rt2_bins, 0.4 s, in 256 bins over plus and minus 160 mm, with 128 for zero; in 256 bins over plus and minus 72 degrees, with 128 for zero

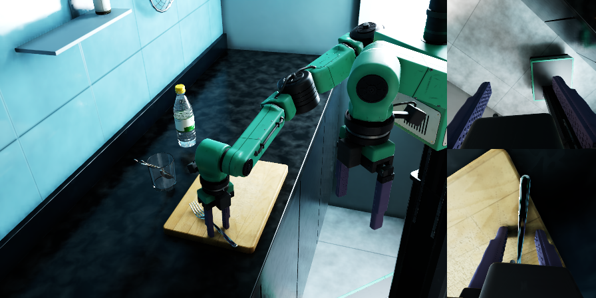R 595 -78 34, 1 -5 -100, 98 20 0, 35. L 463 262 316, 0 0 -100, 0 -100 0, 80. Camera 861 695 813, -30 -78 -55, -91 40 -7

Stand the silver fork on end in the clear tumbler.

0 128 128 129 128 128 128 254 128 128 128 128 128 128 0
